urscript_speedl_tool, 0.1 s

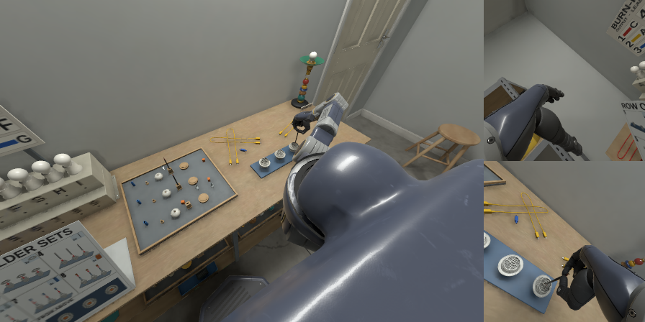R 290 570 690, 0 100 0, -59 0 81, 0, tips 18 36 106, 19 52 108, 6 45 62, -10 43 55, -22 42 50. L -584 324 -127, -75 62 -24, 64 77 -2, 96, tips 15 12 123, 21 -106 124, 4 -106 125, -13 -107 122, -28 -104 102. Base. Head -43 49. Camera 716, 0 76 65, 100 0 0

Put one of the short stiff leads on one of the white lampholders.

speedl(in_tool([0.001, -0.012, 0.025, 0.00, 0.00, 0.00]), a=5) # right
rq_move(254) # right
set_thumb([0.000, 0.000, 0.000]) # right
set_index([0.000, 0.000, 0.000]) # right
set_middle([0.000, 0.000, 0.000]) # right
set_ring([0.000, 0.000, 0.000]) # right
set_little([0.000, 0.000, 0.000]) # right
speedl(in_tool([0.000, 0.000, 0.000, 0.00, 0.00, 0.00]), a=5) # left
rq_move(0) # left
set_thumb([0.000, 0.000, 0.000]) # left
set_index([0.000, 0.000, 0.000]) # left
set_middle([0.000, 0.000, 0.000]) # left
set_ring([0.000, 0.000, 0.000]) # left
set_little([0.000, 0.000, 0.000]) # left
set_base([0.000, 0.000, 0.00])
set_head([0.00, 0.00])
